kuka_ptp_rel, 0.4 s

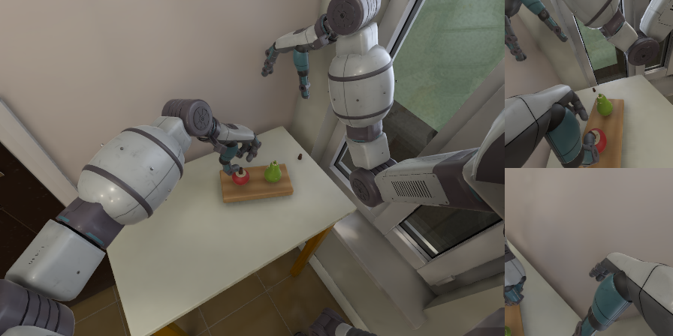R joints 42 20 15 130 25 -115 2, 593 -360 278, 0 0 -100, 100 0 0, 119, tips 21 -14 152, 30 130 154, 6 130 155. L joints 82 24 -79 99 85 -61 -19, 553 -156 105, -19 0 -98, -1 100 0, 17, tips 24 -32 133, 26 -84 135, 9 -54 93. Torso joints 489. Camera 229 197 723, 38 -47 -79, -72 -69 6

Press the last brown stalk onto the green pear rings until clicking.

L: PTP_REL {A1 0.92, A2 -6.07, A3 -1.80, A4 -0.08, A5 -7.20, A6 2.14, A7 12.74}
L: GRIP(27.5)
L: SET_thumb({thumb_x -0.1, thumb_y 1.7, thumb_z -1.5})
L: SET_index({index_x -0.4, index_y -3.0, index_z 0.1})
